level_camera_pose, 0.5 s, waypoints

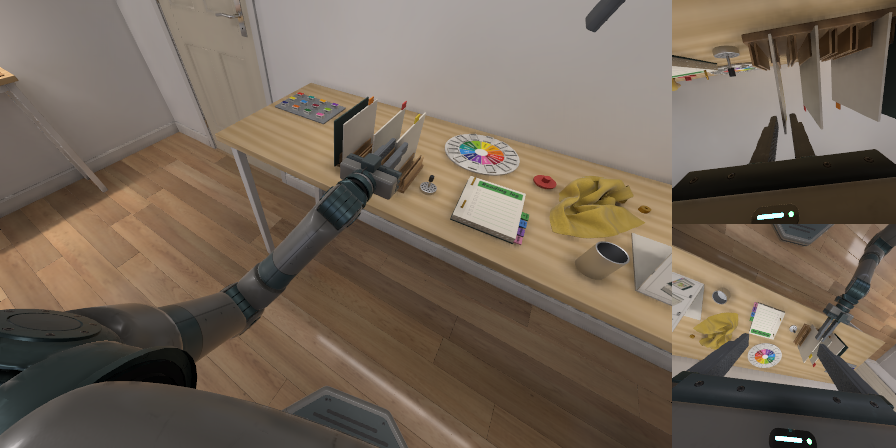R 349 75 331, -9 94 32, -94 -18 29, 128. L 154 365 573, 57 0 82, -82 0 57, 22. Base. Head 19 49. Camera 510, 0 76 65, 100 0 0
R587519333491594532406482529128 L538591393557500582418500557022 B500500500 E500500

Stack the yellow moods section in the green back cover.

L540591395556500583417500556000
